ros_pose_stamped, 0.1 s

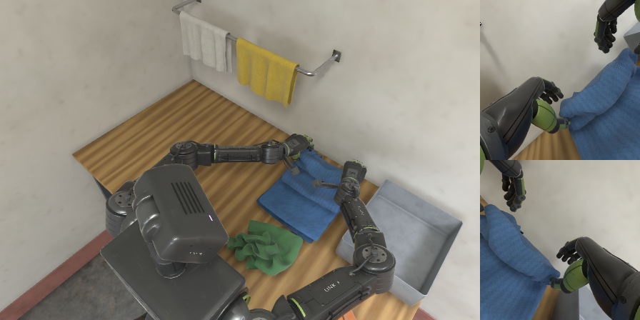R 738 -101 944, 48 6 -88, 82 32 47, 44, tips 15 17 125, 21 77 125, 4 77 125, -13 77 122, -27 79 109. L 725 88 943, 48 -4 -88, -86 20 -47, 45, tips 15 -17 125, 21 -77 126, 4 -77 125, -13 -77 121, -28 -79 109. Base. Camera -90 -290 1924, 48 43 -76, 66 -75 0
right_pose: {position: {x: 0.7384, y: -0.1014, z: 0.9444}, orientation: {x: 0.560, y: 0.790, z: 0.166, w: 0.185}}
right_gripper: {position: 0.0444}
right_thumb: {thumb_x: 0.0153, thumb_y: 0.0173, thumb_z: 0.1246}
right_index: {index_x: 0.0212, index_y: 0.0766, index_z: 0.1253}
right_middle: {middle_x: 0.0039, middle_y: 0.0768, middle_z: 0.1252}
right_ring: {ring_x: -0.0128, ring_y: 0.0768, ring_z: 0.1219}
right_little: {little_x: -0.0272, little_y: 0.0792, little_z: 0.1091}
left_pose: {position: {x: 0.7246, y: 0.0883, z: 0.9427}, orientation: {x: -0.611, y: 0.752, z: -0.170, w: 0.179}}
left_gripper: {position: 0.0448}
left_thumb: {thumb_x: 0.0147, thumb_y: -0.0169, thumb_z: 0.1246}
left_index: {index_x: 0.0211, index_y: -0.0766, index_z: 0.1256}
left_middle: {middle_x: 0.0041, middle_y: -0.0766, middle_z: 0.1253}
left_ring: {ring_x: -0.0129, ring_y: -0.0774, ring_z: 0.1214}
left_little: {little_x: -0.0279, little_y: -0.0793, little_z: 0.1093}
base: {forward: 0.0000, left: 0.0000, turn_left: 0.000}

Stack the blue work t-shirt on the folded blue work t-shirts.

right_pose: {position: {x: 0.7284, y: -0.1011, z: 0.9651}, orientation: {x: 0.572, y: 0.797, z: 0.150, w: 0.121}}
right_gripper: {position: 0.0447}
right_thumb: {thumb_x: 0.0154, thumb_y: 0.0171, thumb_z: 0.1246}
right_index: {index_x: 0.0212, index_y: 0.0767, index_z: 0.1253}
right_middle: {middle_x: 0.0039, middle_y: 0.0769, middle_z: 0.1252}
right_little: {little_x: -0.0272, little_y: 0.0794, little_z: 0.1091}
left_pose: {position: {x: 0.7164, y: 0.0887, z: 0.9646}, orientation: {x: -0.620, y: 0.762, z: -0.145, w: 0.121}}
left_gripper: {position: 0.0451}
left_thumb: {thumb_x: 0.0148, thumb_y: -0.0166, thumb_z: 0.1246}
left_index: {index_x: 0.0211, index_y: -0.0767, index_z: 0.1256}
left_middle: {middle_x: 0.0042, middle_y: -0.0767, middle_z: 0.1252}
left_ring: {ring_x: -0.0129, ring_y: -0.0776, ring_z: 0.1214}
left_little: {little_x: -0.0279, little_y: -0.0794, little_z: 0.1093}
base: {forward: 0.0001, left: -0.0001, turn_left: 0.000}
